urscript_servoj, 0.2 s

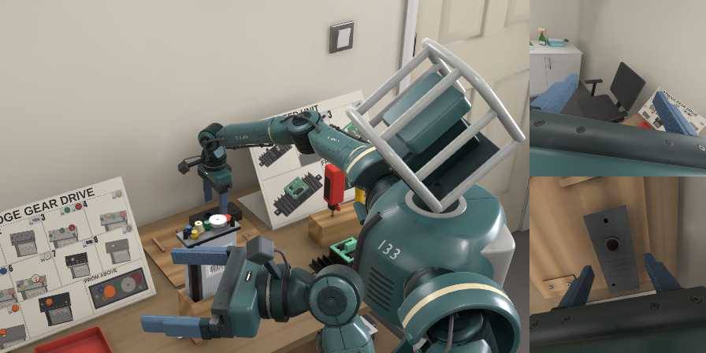R joints 75 72 -101 40 -73 70 -61, 383 -697 68, 1 0 -100, 44 -90 1, 73. L joints 68 59 -9 120 -113 77 29, 474 295 598, 95 -30 -11, -30 -95 7, 110. Torso joints 370. Base. Camera 430 1009 1184, -9 -85 -52, -99 11 0
servoj([1.3049, 1.2578, -1.7608, 0.6924, -1.2718, 1.2223, -1.0689]) # right
rq_move(86) # right
servoj([1.1833, 1.0282, -0.1502, 2.0978, -1.9750, 1.3386, 0.5089]) # left
rq_move(0) # left
set_torso([0.370])
set_base([0.000, 0.000, 0.0000])

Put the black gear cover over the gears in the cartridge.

servoj([1.2837, 1.2473, -1.7592, 0.6809, -1.2587, 1.2075, -1.0737]) # right
set_base([0.000, 0.000, 0.0002])
